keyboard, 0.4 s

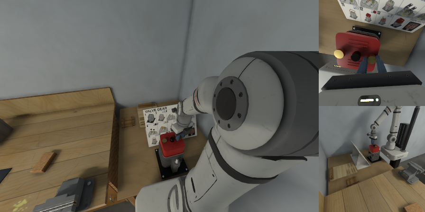R 120 541 364, 0 100 0, 86 0 51, 25. Base. Camera 784, 0 64 77, 100 0 0

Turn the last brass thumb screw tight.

> e47 x25
